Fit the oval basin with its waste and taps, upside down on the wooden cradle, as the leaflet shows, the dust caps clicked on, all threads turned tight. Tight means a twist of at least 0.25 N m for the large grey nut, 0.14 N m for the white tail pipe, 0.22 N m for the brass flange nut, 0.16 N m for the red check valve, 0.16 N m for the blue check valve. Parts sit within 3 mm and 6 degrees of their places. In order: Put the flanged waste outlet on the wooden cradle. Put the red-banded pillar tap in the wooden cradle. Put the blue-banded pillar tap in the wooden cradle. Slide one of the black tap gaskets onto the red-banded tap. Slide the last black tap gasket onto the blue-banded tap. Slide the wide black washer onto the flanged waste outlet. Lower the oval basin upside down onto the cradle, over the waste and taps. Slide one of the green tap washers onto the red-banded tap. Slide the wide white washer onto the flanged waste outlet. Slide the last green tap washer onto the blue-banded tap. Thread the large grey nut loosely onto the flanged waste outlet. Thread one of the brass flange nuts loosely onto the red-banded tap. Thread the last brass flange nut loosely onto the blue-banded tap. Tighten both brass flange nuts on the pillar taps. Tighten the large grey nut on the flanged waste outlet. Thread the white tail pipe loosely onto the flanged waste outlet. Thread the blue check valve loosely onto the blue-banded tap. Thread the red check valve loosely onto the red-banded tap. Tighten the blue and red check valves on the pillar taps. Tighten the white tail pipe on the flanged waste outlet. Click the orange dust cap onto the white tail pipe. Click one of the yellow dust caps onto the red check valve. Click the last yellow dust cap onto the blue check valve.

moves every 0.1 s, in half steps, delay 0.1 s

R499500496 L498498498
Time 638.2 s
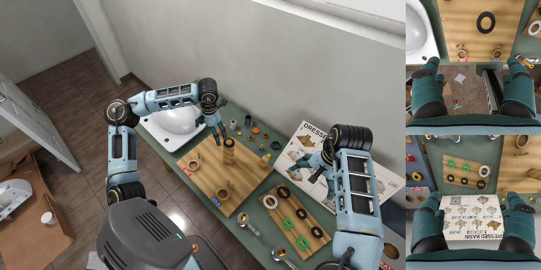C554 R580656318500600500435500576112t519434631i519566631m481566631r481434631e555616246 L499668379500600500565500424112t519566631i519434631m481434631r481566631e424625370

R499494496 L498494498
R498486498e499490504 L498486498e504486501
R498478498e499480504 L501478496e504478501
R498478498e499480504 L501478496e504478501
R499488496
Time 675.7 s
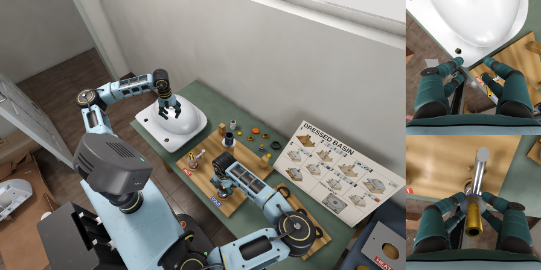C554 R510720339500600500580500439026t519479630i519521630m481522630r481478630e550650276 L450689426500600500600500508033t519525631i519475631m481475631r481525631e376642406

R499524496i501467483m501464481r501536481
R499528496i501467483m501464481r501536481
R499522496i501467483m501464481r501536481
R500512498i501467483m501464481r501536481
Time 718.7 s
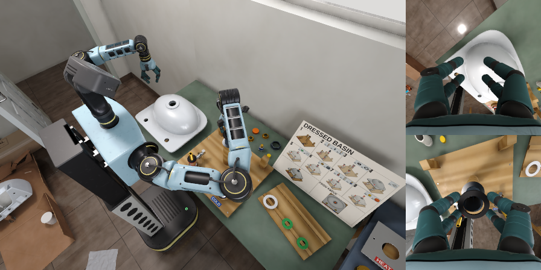C554 R519682385507600504547500412044t519470631i519531631m481531631r481469631e515641307 L416689499500600500600500508033t519525631i519475631m481475631r481525631e343642479

R504506501
R504508501500500502500
R502512500497500504500
R500518498495500507500m500498500
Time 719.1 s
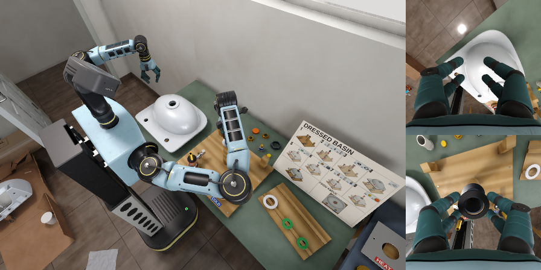C554 R520683385508600505547500412044t519470631i519531631m481532631r481469631e515642307 L416689500500600500600500508033t519525631i519475631m481475631r481525631e343642479

R500524498494500511500
R498536498494500511500t500502500i500497500m500497500r500502500
R498550498r500502500
R498556498497500506500
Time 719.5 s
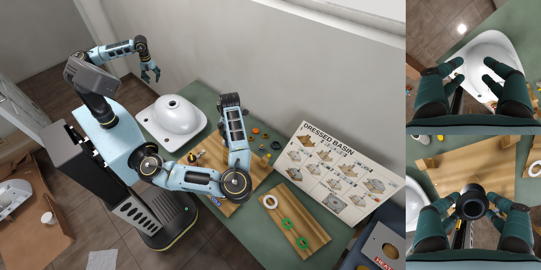C554 R520688385503600501547500412043t519471631i519530631m481531631r481471631e516643309 L416689500500600500600500508033t519525631i519475631m481475631r481525631e343642479

R498554498
R498536498499500504500
hold
R498506498
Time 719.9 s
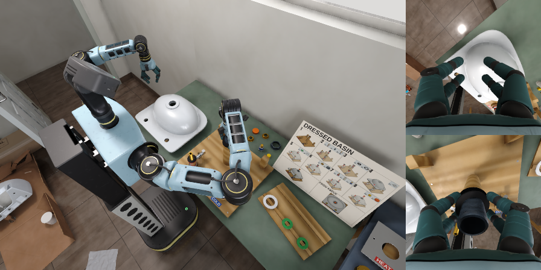C554 R520696385500600500547500412042t519472631i519530631m481531631r481471631e516646309 L416689500500600500600500508033t519525631i519475631m481475631r481525631e343642479

hold
hold
Ri500499500m500499500r500501500 L494514499500512486500
Rt500499500i500499500m500499500r500499500 L490534500500524472500
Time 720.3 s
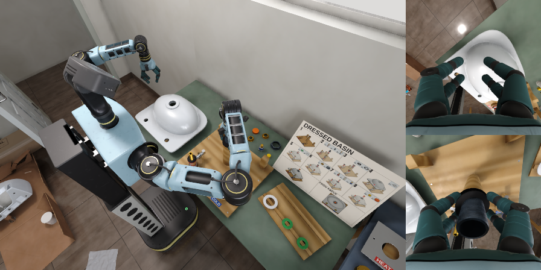C554 R520697385500600500547501412042t519472631i519530631m481531631r481471631e516646308 L416689500500600500600500508033t519525631i519475631m481475631r481525631e342643479

Rt500498500i500502500m500502500r500498500 L481558503497540451500
Rt500495500i500505500m500505500r500495500 L477576507494552436500
Rt500490500i500509500m500509500r500491500 L472594508485564423500
Rt500490500i500507500m500507500r500490500 L470606510478570416500e442550445
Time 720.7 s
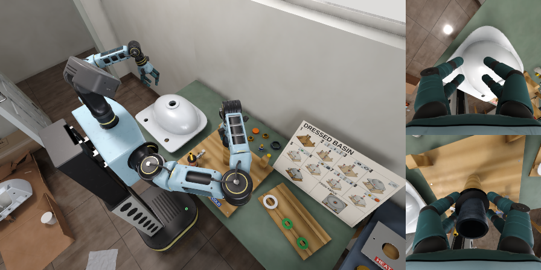C554 R520697385500600501547501412048t519468631i519533631m481533631r481469631e516646308 L414699500527596493595472485034t519525631i519475631m481475631r481525631e329656470

R500500500i500504500m500503500r500493500 L468612511469572414500e484506485
R500496500t500499500r500498500 L467612517462570417500e542470541
R500476500498502500500 L472606522461560427500e601464580
R498450502498506500500t500506500i500494500m500494500r500506500e503494507 L480596523465550440500e638494592
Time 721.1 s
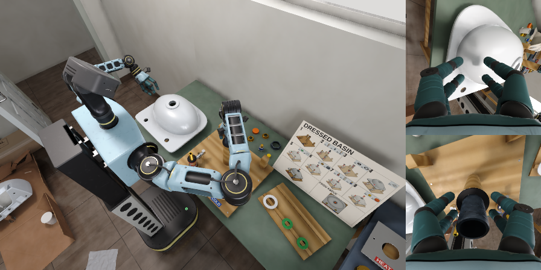C554 R520696385500600500547500412061t519461631i519538631m481538631r481461631e516646309 L410717500556570456559429462034t519525631i519475631m481475631r481525631e332655473

R491416505494514497500t500512500i500488500m500488500r500512500e503466523 L489576519474534458500m500501500e629524572
R480396509490528497500t500512500i500488500m500488500r500512500e504452539 L499556506484522471500e595544543
R462408521481558495500t500502500i500497500m500497500r500503500e506442570 L500534498490512484500
R444438534471586493500t500502499i500497499m500496499r500503499e505444598 L499518496
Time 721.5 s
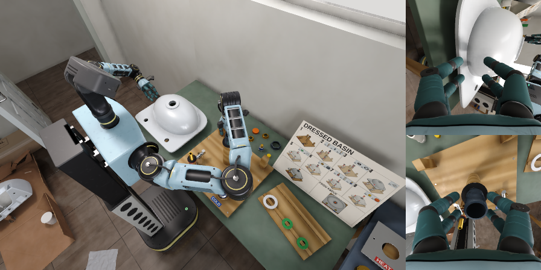C554 R518683387501600497537497407040t519472631i519528631m481528631r481471631e517639314 L408729503560547435532412466034t519525631i519475631m481476631r481525631e350659482

R435476545462606496500t500502499i500496499m500497499r500503499e500446617 L498508498
R432504548457614502500e491444614
R434522547458616508500t500503500i500498500m500498500r500503500e486460603
R435532545462618512500t500501500i500499500m500498500e489484585
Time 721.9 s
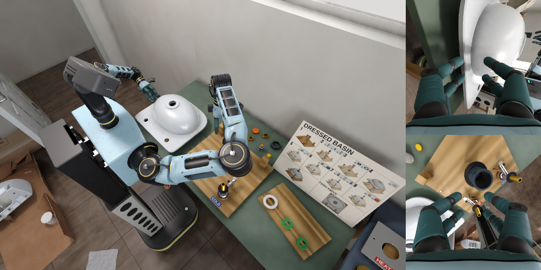C554 R507679394494597476480475405035t519474630i519525630m481526631r481474630e516630332 L408731503559545434530411466034t519525631i519475631m481476631r481525631e351660483

R435540543465618519500t500501501i500500501m500499501e496512566
R433544542470618526500i500498500m500498500r500501500e502526541
R435546543475618533500t500499500i500501500m500501500r500499500
R435546541480618535500t500501500i500500501m500501500r500500501
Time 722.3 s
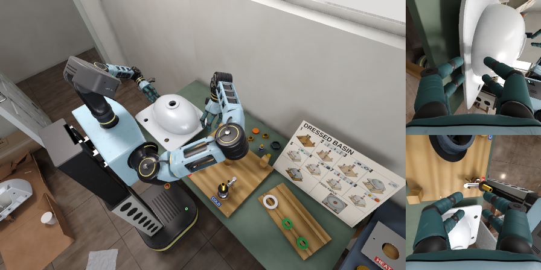C554 R496686402464589471431454444033t519475631i519524631m481524631r481475630e516633341 L408731503559546434531411466034t519525631i519475631m481476631r481525631e351660483

R435546539488618541500i500501500
R434544536494618542500
R432544536504620543500r500501500
R430546536510620542500
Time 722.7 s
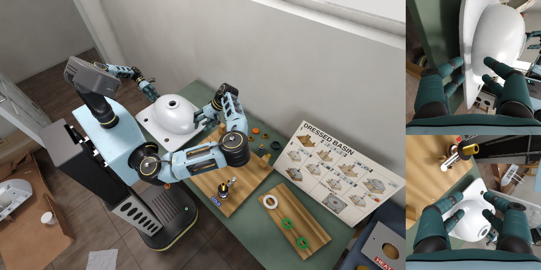C554 R484693410435576500424435500033t519476631i519525631m481525631r481475631e518641332 L408731503559546434530411466034t519525631i519475631m481476631r481525631e351660483

R430558534516618541500
R435574530521610536500
R450600523520584527500
R466622511516556517500
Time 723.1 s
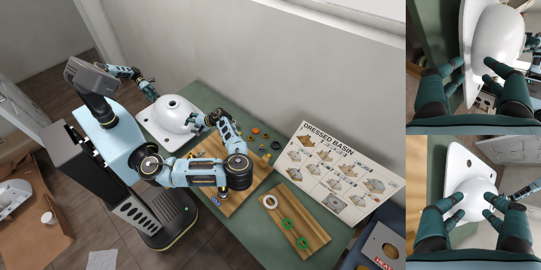C554 R472704417436560548453420537033t519476631i519525631m481525631r481475631e518649318 L408731503559546434530411466034t519525631i519475631m481476631r481525631e351660483

R481628503511532510500
R492620499
R497592495
R499564496
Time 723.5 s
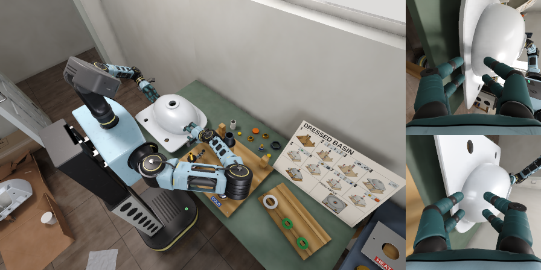C554 R469724419443553563465415540033t519476631i519525631m481525631r481475631e518662319 L408731503559546434531411466034t519525631i519475631m481476631r481525631e351660483

R499538496
hold
R501508496
hold
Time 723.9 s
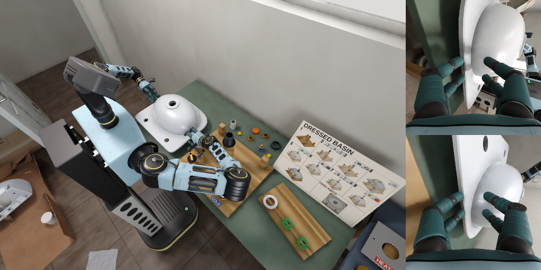C554 R469731419443553563465415540033t519476631i519525631m481525631r481475631e517665319 L408731503559546434531411466034t519525631i519475631m481476631r481525631e351660483

hold
hold
R498516498 L508514499
R498532500 L516530500500502500500
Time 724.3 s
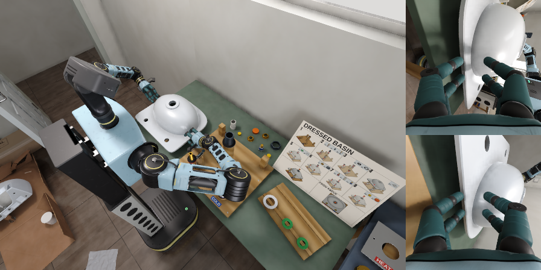C554 R469732419444553563465415540033t519476631i519525631m481525631r481475631e517665319 L408732503559546434530411466034t519525631i519475631m481476631r481525631e352661483

R495540503 L521542497
R493538507t500504500i500496500m500495500r500505500 L517540493t500495500i500505500m500504500r500495500
R486524510 L517528484
R484512512t500505500i500496500r500505500 L513514482t500495500m500505500r500495500
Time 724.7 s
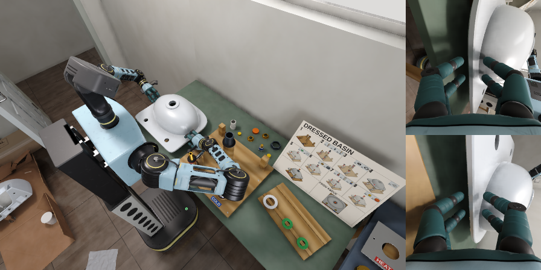C554 R468738420443553563465415540028t519479631i519523631m481522631r481478631e516670322 L411738502559545433530411466027t519521631i519478631m481478631r481522631e357665484

Rt500505500i500496500m500495500r500505500 L511504483t500495500i500505500m500505500r500495500
Rt500505500i500496500m500496500r500505500 Lt500496500i500505500m500505500r500495500
Rt500505500i500496500m500498501r500505500 Lt500496500m500505500r500495500
Rt500505500i500496500m500503501r500505500 Lt500502501i500505500m500505500r500496500
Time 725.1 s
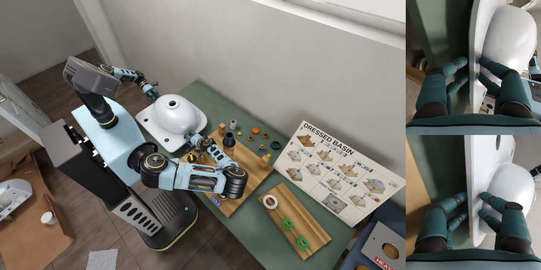C554 R467738421444553564465415539018t519484631i519518631m481516630r481484631e516670323 L412738502560545433530411466016t519516630i519483631m481484631r481516631e357665484

Rt500501500i500496500r500505500 Li500504500m500505500r500501500
Rt500505498i500494498m500495499r500507497 Li500505500m500501500
R498500502t500515493i500477490m500478491r500523489 Lt499496499i500508497m500509497r500491497
Rt500525486i500464478m500465480r500535477 Lt499484494i500522489m500524488r500474488
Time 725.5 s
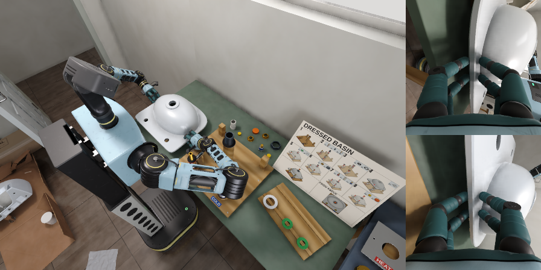C554 R467738421444553564465415539013t519486631i519516630m481515629r481487631e516670323 L412738502560545433530411467014t519516630i519486631m481486631r481517631e357665484

Rt500527484i500461474m500463476r500538473 Lt500475487i500534477m500536476r500462476
Ri500463475 Lt500475486i500537473m500538472r500461473
Ri500464476m500465477 Lt500476487r500462474
Rr500538473 Lt500477488r500463475
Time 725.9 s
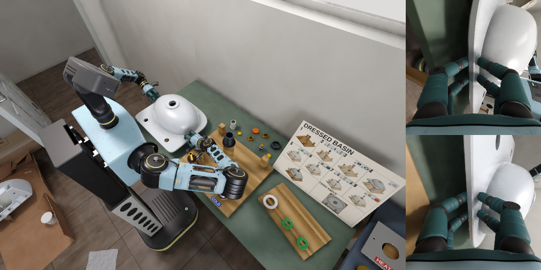C554 R467738422444552564465414539011t519487630i519514629m481513629r481487631e516671323 L412738501559545433530410467009t519513628i519488630m481488631r481513629e357665484

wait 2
R500480498 L503482492
R500454498 L503458492
R500422498 L503424492
R501388496 L503388492
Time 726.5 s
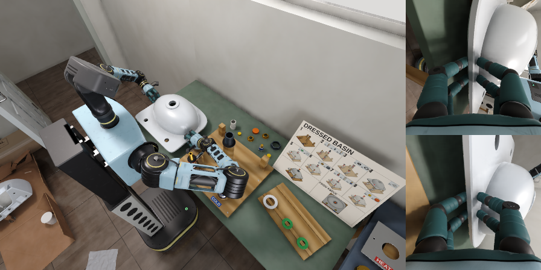C554 R467736422444552564466415540010t519485631i519511629m481511628r481485631e517667322 L413737501559545433531411467009t519509628i519485631m481484631r481509629e353662483

R500350490 L497358491
R498332490500500498500 L493330493
R499322494 L494318497
R499320496 L496314499
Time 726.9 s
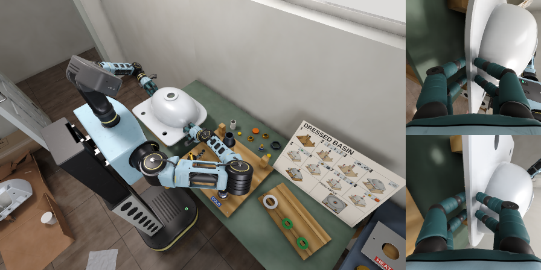C554 R467714421444553564465415540010t519485631i519511629m481510628r481485631e519650319 L413715501559546433531411466008t519508627i519483631m481484632r481508628e341654479

R501318494 L498316498
R508320487 L505318491
R528336462 L526334465
R553360431 L550358435
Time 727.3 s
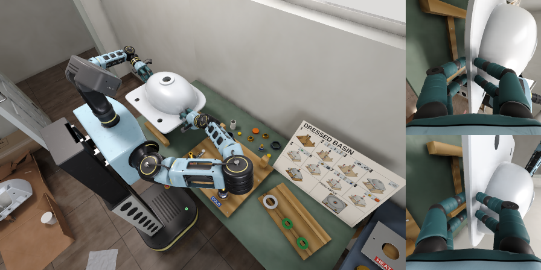C554 R468687421444553564465415540010t519485631i519511629m481510628r481485632e516637311 L414687501559546433531411466008t519507627i519483631m481484632r481508628e335652475

R582402401 L579400405
R603440382 L599438384
R615470372 L608468375
R617482370 L610482373
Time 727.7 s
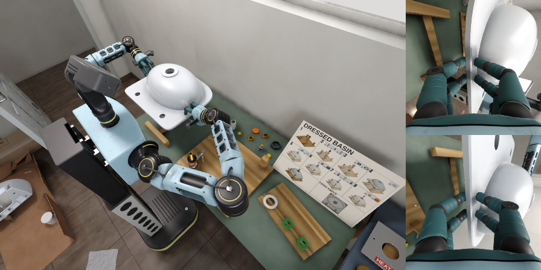C554 R481673406444552564466415540010t519485631i519511629m481510628r481485632e508644291 L427673486558546433531411466008t519507627i519483631m481484632r481508628e334651475

R615486372 L610486373e539486522
R613486372 L608486375
R611486369e472520469 L608486373e567472537
R611488367e470526471 L608488373e583466537
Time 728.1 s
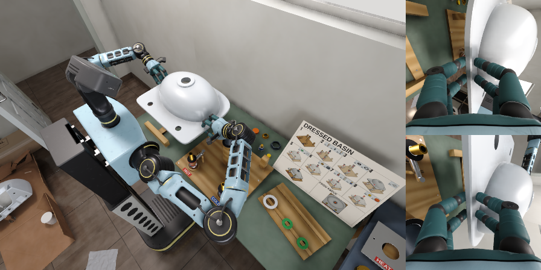C554 R501672386444552564466415539010t519485631i519511629m481510628r481485632e498652279 L447673465558546433531411466008t519507627i519483631m481484632r481508628e342649479

R613486370 L608488373e598464537
R613488370 L608488373e610460533
R611488371 L606490375e625464527
R606494375 L604496378e635466519
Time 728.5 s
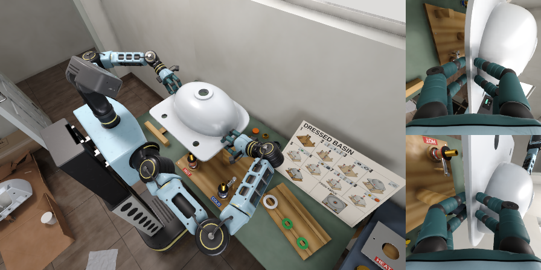C554 R521673364444552564466414539010t519485631i519511629m481510628r481485632e495655277 L466673444558546433531411466008t519507627i519483631m481484632r481508628e359643485

R596512387 L594514391501498496500e628472509
R582532403 L579536407e619482500
R560556426 L557560432
R540572448 L538578453
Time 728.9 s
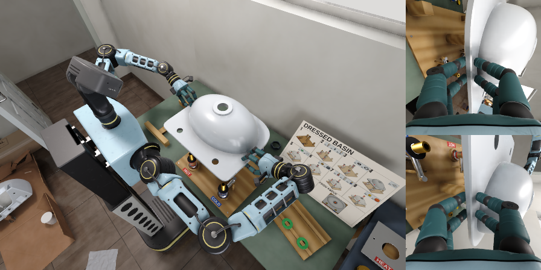C554 R537678346443551564466414539010t519485631i519511629m481510628r481485632e498653279 L483678425558546433531411466008t519507627i519483631m481484632r481508628e379640486

R521582469 L520586475
R509582483 L506588487
R500572490 L499578496
R495556493 L494562499
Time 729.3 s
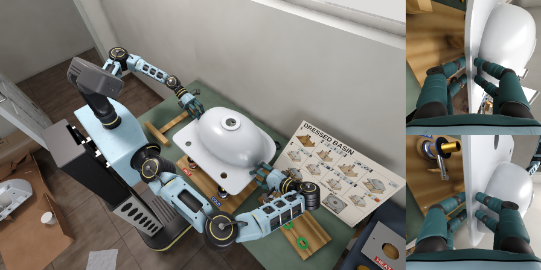C554 R542694341443551564466414539010t519485631i519511629m481510628r481484632e500653281 L488694420559545433531411467008t519507627i519483631m481484632r481508628e387648486

R495536495 L494540501
R494518497 L490522500
R494504497 L490508502
R492498499 L491500503
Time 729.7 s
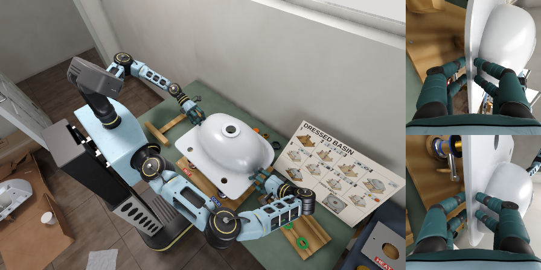C554 R543703340443552564466414539010t519485631i519511629m481510628r481484632e501653283 L488703419559545433530411467008t519507627i519483631m481484632r481508628e387653486

R494492497 L491496503
hold
hold
R494486497
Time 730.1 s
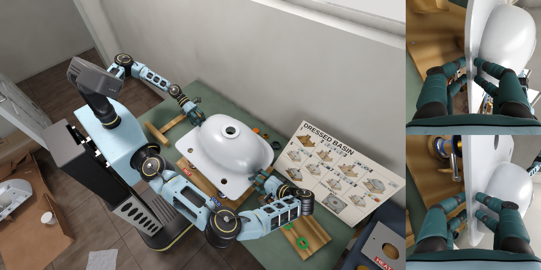C554 R542704340444552564466414539010t519485631i519511629m481510628r481485632e501653283 L488704420559545433530411467008t519507627i519483631m481484632r481508628e388654486

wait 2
R492490499 L489490504
R490496500 L489496506
R488500500499500496500 L489498508504502499500
R488502500501500496500 L489500506
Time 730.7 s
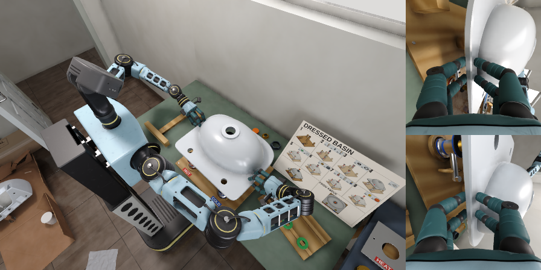C554 R542705341444552564466415539010t519485631i519511629m481510628r481484632e501653283 L488705420559545433530411466008t519507627i519483631m481484632r481508628e387655486

R490502498 L489502506
R492504499 L488504502
R494506499 L490506502
R494506497 L491508503
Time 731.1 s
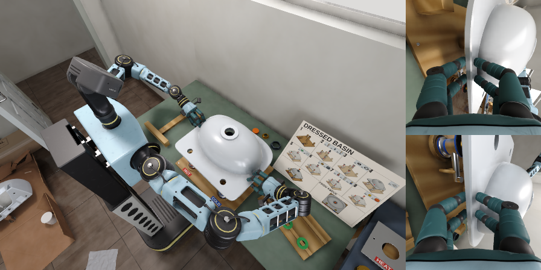C554 R541708341444551565465414538010t519485631i519511629m481510628r481484632e502654283 L487707421559546433529411465008t519507627i519483631m481484632r481508628e387656486

R494506497 L491508503
R492506497 L491508503
R494500497
L490494500
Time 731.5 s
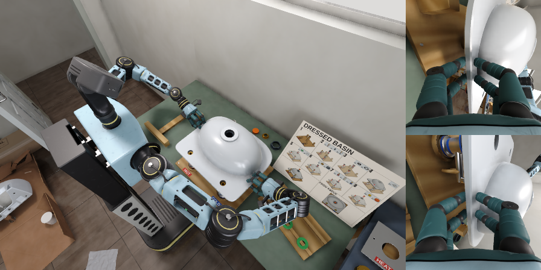C554 R541711341444551565465414538010t519485631i519511629m481510628r481484632e502654284 L488711421559546433529411465008t519507627i519483631m481484632r481508628e387659485

hold
hold
hold
hold
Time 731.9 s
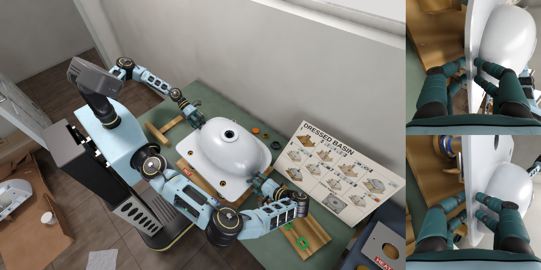C554 R541712341444552565465414538010t519485631i519511629m481510628r481484632e502654284 L487711421559546433530411465008t519507627i519483631m481484632r481508628e387659485

R494500497 L491502503
R494516497 L492518501
R494528497 L490530500
R496530497 L491532503
R494526497 L490528502
